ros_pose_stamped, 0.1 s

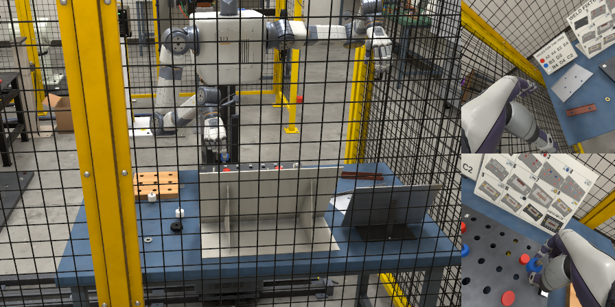R 439 -134 144, 4 18 -98, 97 -22 0, 12, tips 15 28 124, 16 64 125, 7 45 63, -10 42 56, -22 41 51. L 424 446 427, 0 0 -100, -99 13 0, 96, tips 15 12 123, 21 -106 124, 4 -106 125, -13 -107 122, -28 -104 102. Base. Camera 2035 -586 910, -87 26 -42, 29 96 0
right_pose: {position: {x: 0.4389, y: -0.1335, z: 0.1439}, orientation: {x: -0.778, y: -0.621, z: -0.075, w: 0.058}}
right_gripper: {position: 0.0117}
right_thumb: {thumb_x: 0.0152, thumb_y: 0.0277, thumb_z: 0.1242}
right_index: {index_x: 0.0158, index_y: 0.0639, index_z: 0.1254}
right_middle: {middle_x: 0.0069, middle_y: 0.0450, middle_z: 0.0629}
right_ring: {ring_x: -0.0104, ring_y: 0.0422, ring_z: 0.0560}
right_little: {little_x: -0.0220, little_y: 0.0413, little_z: 0.0510}
left_pose: {position: {x: 0.4240, y: 0.4465, z: 0.4268}, orientation: {x: -0.660, y: 0.751, z: -0.002, w: 0.000}}
left_gripper: {position: 0.0960}
left_thumb: {thumb_x: 0.0150, thumb_y: 0.0120, thumb_z: 0.1231}
left_index: {index_x: 0.0211, index_y: -0.1057, index_z: 0.1242}
left_middle: {middle_x: 0.0040, middle_y: -0.1062, middle_z: 0.1253}
left_ring: {ring_x: -0.0125, ring_y: -0.1069, ring_z: 0.1215}
left_little: {little_x: -0.0281, little_y: -0.1044, little_z: 0.1022}
base: {forward: 0.0000, left: 0.0000, turn_left: 0.000}

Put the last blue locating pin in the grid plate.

right_pose: {position: {x: 0.4437, y: -0.0886, z: 0.1279}, orientation: {x: -0.773, y: -0.627, z: -0.072, w: 0.062}}
right_gripper: {position: 0.0000}
right_thumb: {thumb_x: 0.0171, thumb_y: 0.0504, thumb_z: 0.1170}
right_index: {index_x: 0.0184, index_y: 0.0428, index_z: 0.1175}
right_middle: {middle_x: 0.0069, middle_y: 0.0450, middle_z: 0.0628}
right_ring: {ring_x: -0.0107, ring_y: 0.0424, ring_z: 0.0559}
right_little: {little_x: -0.0212, little_y: 0.0406, little_z: 0.0516}
left_pose: {position: {x: 0.4239, y: 0.4461, z: 0.4272}, orientation: {x: -0.660, y: 0.751, z: -0.002, w: 0.000}}
base: {forward: -0.0001, left: -0.0001, turn_left: 0.000}
